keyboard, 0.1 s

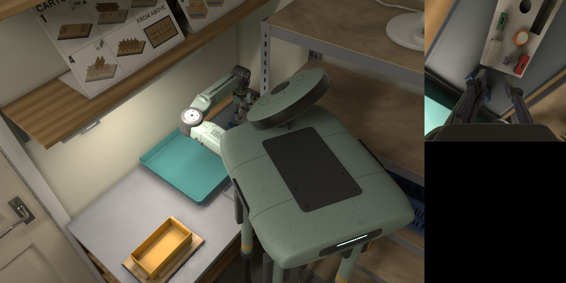R 45 1212 1360, 0 100 1, 100 0 0, 34. Base. Camera 1300, -6 71 70, 100 9 0

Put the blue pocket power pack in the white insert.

> a8 s11 q6
